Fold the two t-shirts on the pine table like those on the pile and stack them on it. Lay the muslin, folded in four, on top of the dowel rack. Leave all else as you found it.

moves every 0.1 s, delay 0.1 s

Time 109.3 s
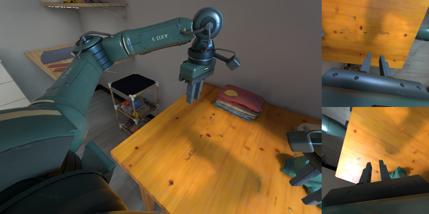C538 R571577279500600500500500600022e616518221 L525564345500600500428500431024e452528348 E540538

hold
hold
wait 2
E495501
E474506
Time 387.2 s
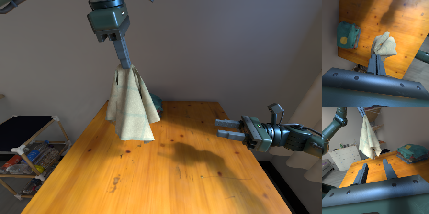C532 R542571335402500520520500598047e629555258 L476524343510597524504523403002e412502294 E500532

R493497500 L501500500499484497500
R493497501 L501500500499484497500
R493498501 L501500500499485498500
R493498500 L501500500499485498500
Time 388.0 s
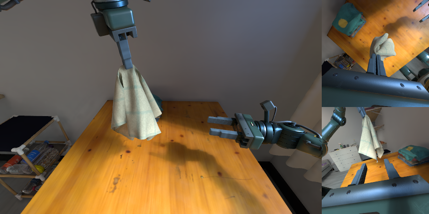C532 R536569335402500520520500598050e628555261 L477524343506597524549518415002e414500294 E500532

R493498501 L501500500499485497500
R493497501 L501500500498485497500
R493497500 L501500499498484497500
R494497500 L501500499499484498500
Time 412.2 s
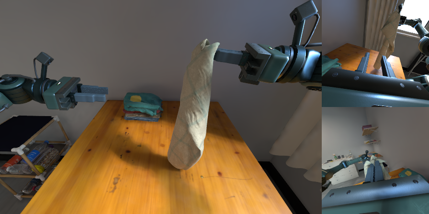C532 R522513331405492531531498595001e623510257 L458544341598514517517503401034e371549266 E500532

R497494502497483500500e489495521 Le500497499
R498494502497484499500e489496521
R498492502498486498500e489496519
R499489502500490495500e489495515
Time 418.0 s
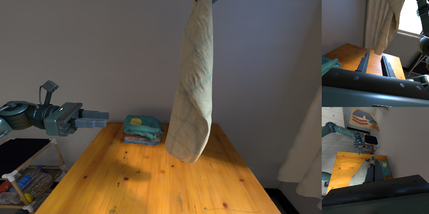C522 R520477338420550532504450587001e598489266 L458547340598514517517503401034e370551265 E500522

E500446
hold
hold
hold
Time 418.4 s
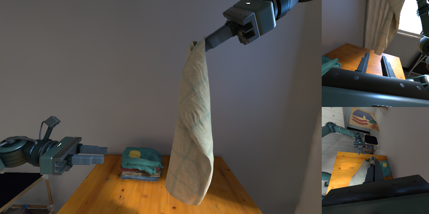C510 R520481338420550532504450587001e598493266 L458551340598514517517503401034e370556264 E500511

hold
hold
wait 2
R499506496500495500500 L501493499500503502496
R498511492500490500500 L503485497500507504500
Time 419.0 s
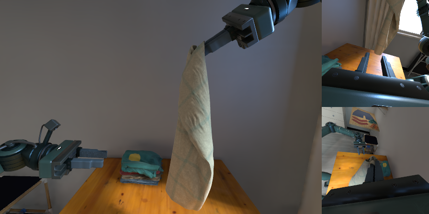C510 R520482337419550532503450587001e598494266 L458551340598514517516503401034e370556264 E500510

R498514491500488500500 L504481497500509505500
R497513490500488500500 L503482497500509506500
R497513490500488500500 L503482497500508506500
R497513491500488500500 L503482497500508505500
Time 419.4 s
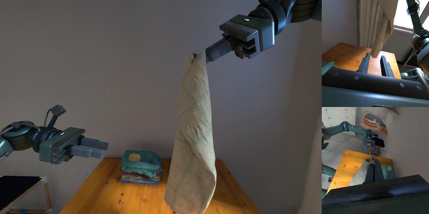C510 R519488333415550517488450586001e601498269 L459543338597522504503504400030e373553270 E500510

R497514491500488500500 L503481497500508505500
R497514491500489500500 L503482498501509505500
R498513490500489500500 L503482498501509505500
R498513490500488500500e500505507 L504481497500508505500
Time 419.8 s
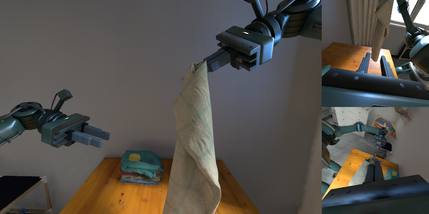C510 R518494329413550503474450583001e602501273 L461535337595529492490505401030e378549278 E500510

R497513491500488500500 L504481497500508505500
R497513491500488500500 L503482497500508505500
R497514491500488499500 L503482497500509505500
R497514490500488500500 L503482497501509506500
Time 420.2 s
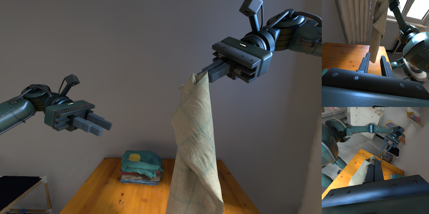C510 R517499325414550487459450576001e602504276 L462527336591536480478503403030e384543285 E500510

R497513490500489500500 L503482497501508506500
R498513491500489500500 L503482497500508505500
R497513491500488500500 L504481497500509505500
R497513491499489500500 L503483498500508505500e521480510
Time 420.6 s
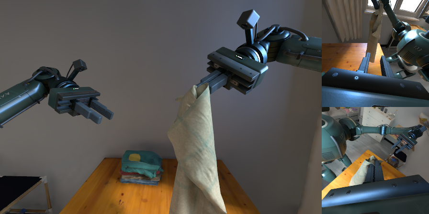C510 R515505321418550473447450568001e601507280 L464519335584544469465501406030e392536291 E500510

R499508494499493500500 L502490498500505503500e512485504
L501497499e504495501
hold
hold
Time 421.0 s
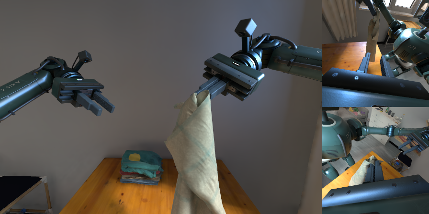C510 R515508319420550465441451564001e600509282 L465515334580547464459500409030e398530294 E500510

hold
hold
hold
hold
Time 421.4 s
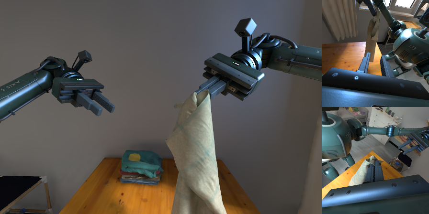C510 R515508319420550465441451564001e600509282 L465515334581547464459500409030e398530294 E500510

hold
hold
hold
hold
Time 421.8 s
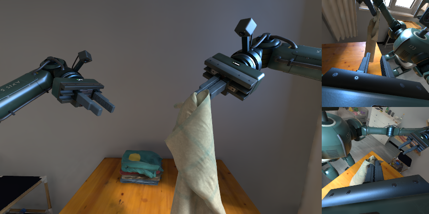C510 R515508319420550465441451564001e600509282 L465515334581547464459500409030e398530294 E500510

hold
hold
hold
hold
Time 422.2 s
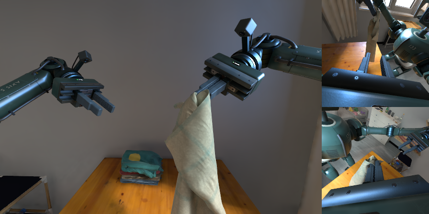C510 R515508319420550466441451564001e600509282 L465515334581547464459500409030e398530294 E500510

hold
hold
hold
hold
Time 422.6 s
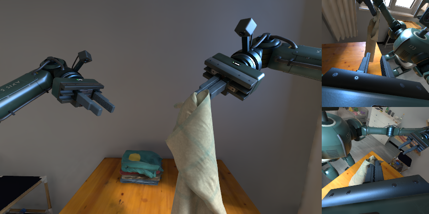C510 R515508319420550466441451564001e600509282 L465515334581547464459500409030e398530294 E500510

hold
hold
hold
hold
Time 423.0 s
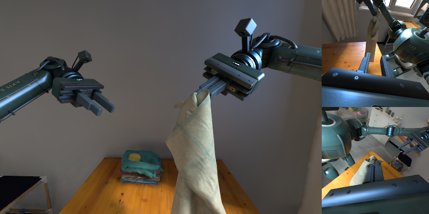C510 R515508319420550466441451564001e600509282 L465515334581547464459500409030e398530294 E500510

hold
hold
hold
hold
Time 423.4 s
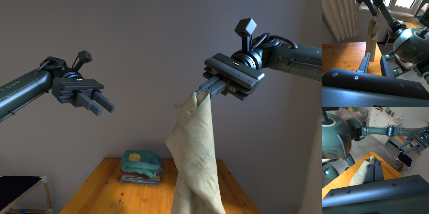C510 R515508319420550465441451564001e600509282 L465515334581547464459500409030e398530294 E500510

hold
hold
hold
hold
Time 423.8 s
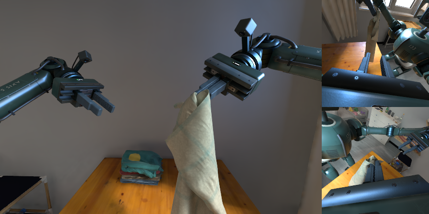C510 R515508319420550466441451564001e600509282 L465515334581547464459500409030e398530294 E500510

L512497497499500497496
L525494494497500494500
L530494493497500493500
L530494493497500493500
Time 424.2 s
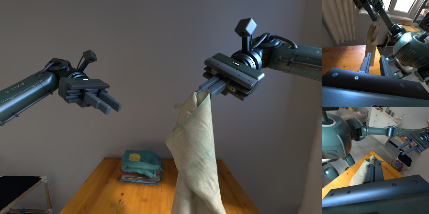C510 R515508319420550465441451564001e600509282 L472514332583541463459500409026e399531295 E500510

L529494493497500493500
L529494493497500493500
L529494493497500493500
L530494493497500493500
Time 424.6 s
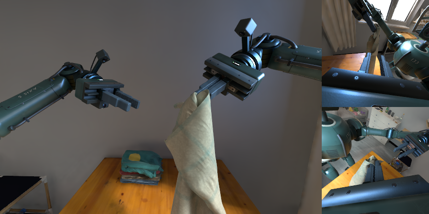C510 R515508319420550465441451564001e600509282 L484511330587531461459500409026e401533297 E500510

L529494493497500493500
L527494494497500494500
L516496496498500496500
L505499499
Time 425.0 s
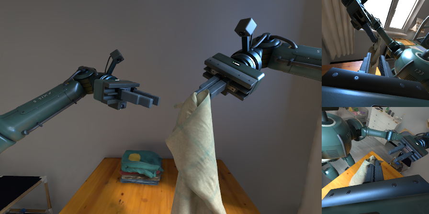C510 R515508319420550465441451564001e600509282 L496509327589522460459500409026e405536300 E500510

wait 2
L500500500
hold
L501500499e499496499
L507501497
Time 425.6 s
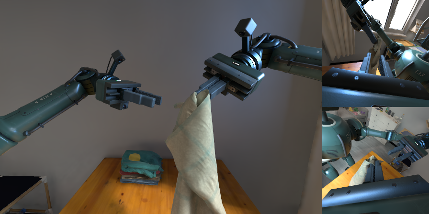C510 R515508319420550465441451564001e600509282 L497509327589521460459500409026e405536300 E500510

L512501495
L515502495
L514501494
L514501494
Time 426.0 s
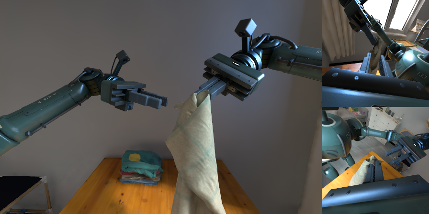C510 R515508319420550466441451564001e600509282 L502509325589521460459500409026e407535301 E500510

L514501494
L515501494
L513501495
L508501497
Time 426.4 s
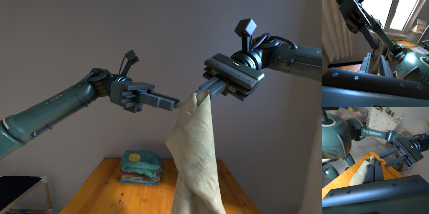C510 R515508319420550465441451564001e600509282 L508510322589521460459500409026e409535302 E500510

hold
hold
hold
L502500499
L503500498
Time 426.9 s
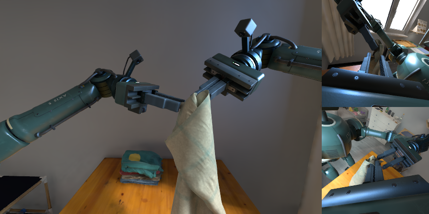C510 R515508319420550466441451564001e600509282 L510510322589521460459500409026e409535302 E500510

hold
L501500500
hold
hold
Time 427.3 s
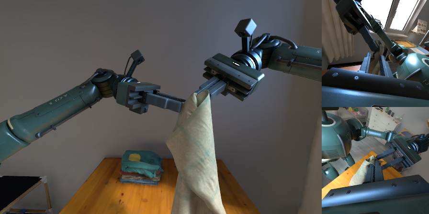C510 R515508319420550466441451564001e600509282 L510510322589521460459500409026e410535302 E500510

L500500500500500500494
hold
L500500500500500500494
hold
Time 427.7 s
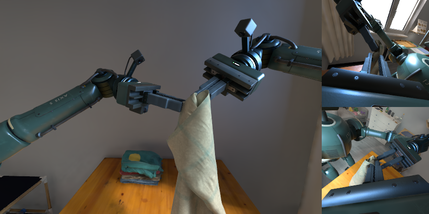C510 R515508319420550466441451564001e600509282 L511510322589521460459500409016e410535302 E500510

L500500500500500500495
hold
L500500500500500500497
hold
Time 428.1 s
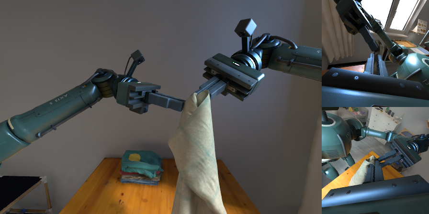C510 R515508319420550465441451564001e600509282 L511510322589521460459500409005e410535302 E500510

L500500500500500500497
hold
hold
hold
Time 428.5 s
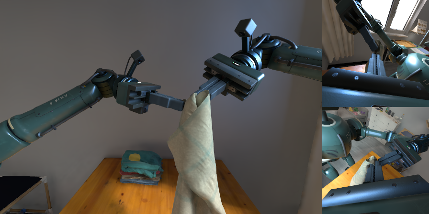C510 R515508319420550466441451564001e600509282 L511510322589521460459500409002e410535302 E500510

hold
L500500500500500500504
hold
hold
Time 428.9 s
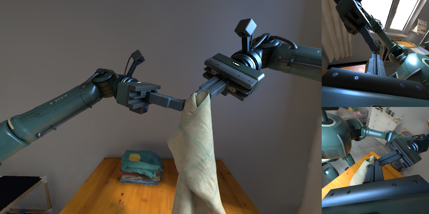C510 R515508319420550466441451564001e600509282 L511510322589521460459500409002e410535302 E500510

hold
hold
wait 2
L497499501
L495498502
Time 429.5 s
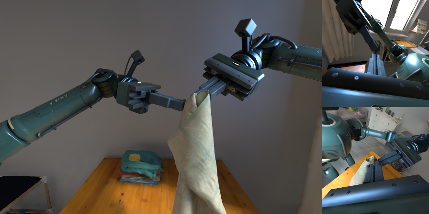C510 R515508319420550466441451564001e600509282 L511510322589521460459500409002e410535302 E500510

L493498503
L494499503
L496499502
hold
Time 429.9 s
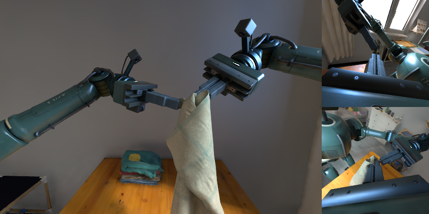C510 R515508319420550466442450564001e600509282 L508509322589521460459500409002e409535302 E500510

hold
hold
hold
hold
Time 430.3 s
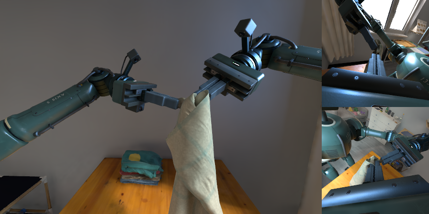C510 R515508319420550466442450564001e600509282 L508509323589521460459500409002e409535302 E500510

hold
hold
hold
hold
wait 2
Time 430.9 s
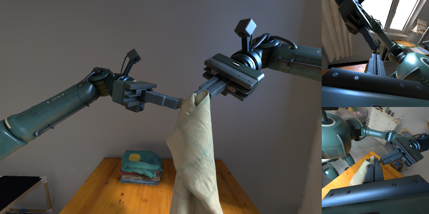C510 R515508319420550466441450564001e600509282 L508509323589521460459500409002e409535302 E500510

hold
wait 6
R500500500500500500513
hold
hold
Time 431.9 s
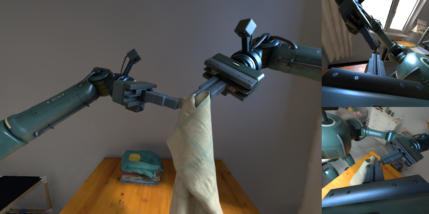C510 R515508319420550466442450564011e600509282 L508509323589521460459500409002e409535302 E500510

hold
hold
hold
R507496503500500499509 L499500501
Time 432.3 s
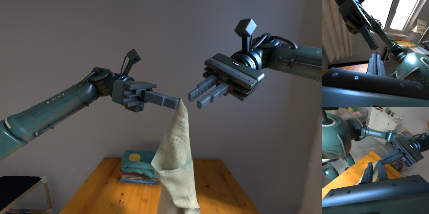C510 R515508319420550466442450564014e600509282 L508509323589521460459500409002e409535302 E500510

R514491506e498496498 L497499501
R517489507e498496498 L496499501
R516490506 L496498501
R515493506499501501500 L495497503500499500500
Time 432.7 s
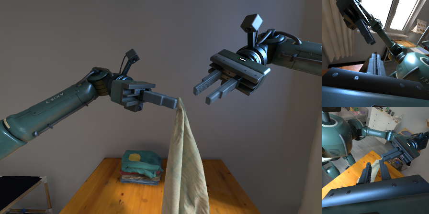C510 R520505321421550466441451564023e600508282 L507509323589521460459500409002e409535302 E500510

R514496505497504501500 L494496503500498501500
R514499504494507501500 L494495503500497501500
R513501503492509501500 L493494503500496501500
R512502503491510501500 L493493504500495502500
